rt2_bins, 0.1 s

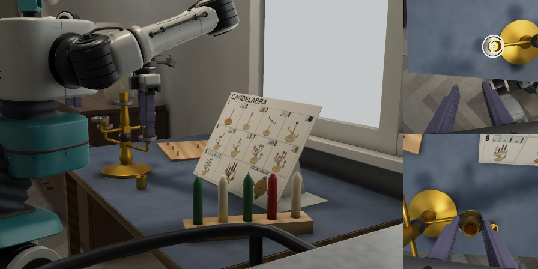R 384 -57 150, 0 0 -100, -48 -88 0, 44. L 374 260 208, 0 0 -100, -18 -98 0, 44. Base. Camera -581 -980 401, 78 59 -19, 60 -80 0

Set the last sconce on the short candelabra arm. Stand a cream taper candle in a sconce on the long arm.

0 128 127 139 128 128 128 167 126 120 131 128 128 132 167 128 128 128
